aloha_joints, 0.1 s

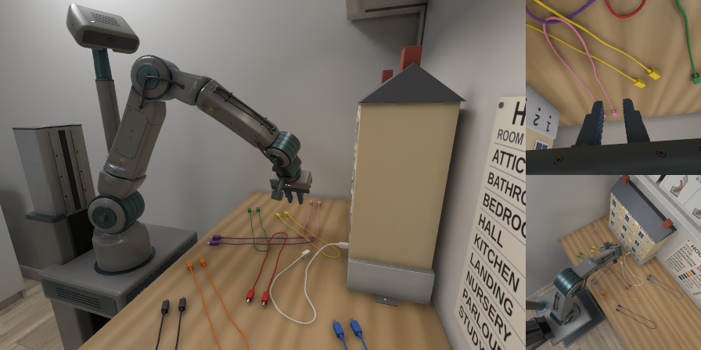R joints -15 20 -3 106 46 54 -102, 525 237 977, 3 59 -80, -100 6 1, 23. Torso joints 435. Base. Camera 680 -521 1268, -31 91 -26, 95 32 -2
[-0.262, 0.345, -0.047, 1.847, 0.811, 0.942, -1.786, 0.21, 0.435, 0.000, 0.000, 0.000]

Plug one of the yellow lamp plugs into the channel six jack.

[-0.258, 0.427, -0.007, 1.727, 0.740, 1.108, -1.921, 0.21, 0.435, 0.000, 0.000, 0.000]
